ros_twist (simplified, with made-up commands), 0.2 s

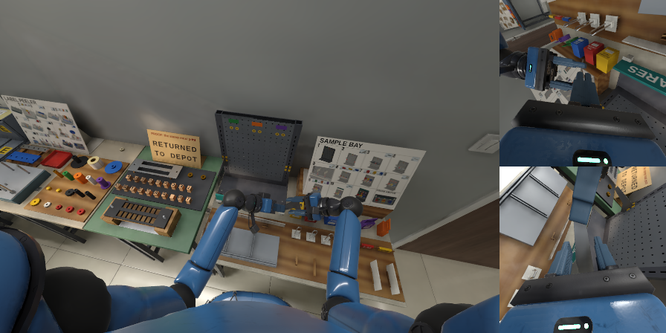R 486 -136 203, 25 79 -56, 71 24 66, 43. L 461 -91 222, 22 -78 -59, 40 62 -67, 2. Base. Camera 106 6 925, 62 5 -78, 8 -100 0

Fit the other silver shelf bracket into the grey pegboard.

right_twist: {linear: {x: -0.031, y: -0.098, z: 0.064}, angular: {x: 0.00, y: 0.00, z: 0.00}}
right_gripper: {position: 0.024}
left_twist: {linear: {x: 0.006, y: -0.005, z: 0.001}, angular: {x: 0.01, y: -0.03, z: 0.04}}
left_gripper: {position: 0.000}
cmd_vel: {linear: {x: 0.000, y: 0.000}, angular: {z: 0.00}}
